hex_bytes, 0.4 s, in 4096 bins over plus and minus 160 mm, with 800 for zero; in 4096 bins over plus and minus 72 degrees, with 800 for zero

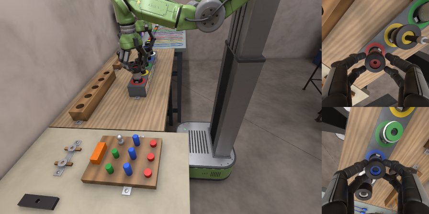R -109 310 932, 0 100 0, -95 0 -31, 31, tips 19 -23 146, 18 24 146, -18 23 146, -18 -22 146. L -138 308 668, 0 100 0, 76 0 65, 43, tips 19 30 146, 18 -29 146, -18 -30 146, -18 29 146. Base. Camera 1304, -5 64 77, 100 7 0

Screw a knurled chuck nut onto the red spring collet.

8007FD804803806C0ADE580080080080D7FD80080D80880980D8017FE8027F97FF8038033F7A87800800800800800800800800800800800800800800800
